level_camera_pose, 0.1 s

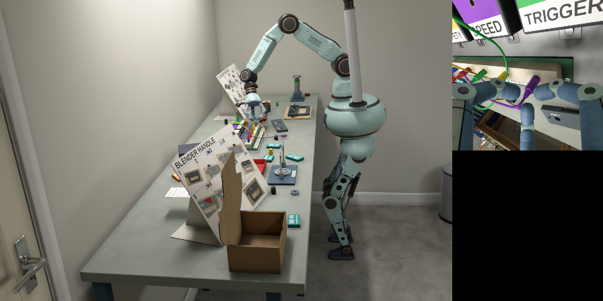R 98 708 2356, 7 83 -55, 82 27 51, 20, tips 0 -18 132, 15 9 132, -16 9 133. Base. Camera 1629, -3 34 94, 100 9 0
R524677839507583445582527551020t500500500i500500500m500500500 B500500500

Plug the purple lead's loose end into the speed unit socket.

R524676839507583445582527551022t500498500i502501500m498502500
